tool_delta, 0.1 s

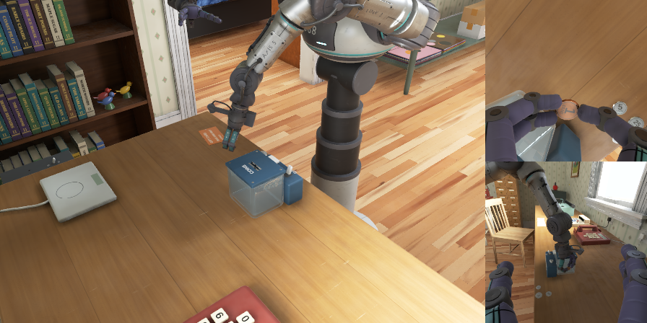R -120 289 1023, 36 7 -93, -92 -16 -37, 83, tips 0 -50 96, 8 49 97, -8 49 97. L -50 507 777, -25 97 -3, 25 10 96, 13, tips 0 14 84, 8 -9 85, -8 -11 85. Camera 590, -3 58 82, 100 5 0

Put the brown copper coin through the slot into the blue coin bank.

R500500500 L499492479509513493487t500497499i500503499m500504498
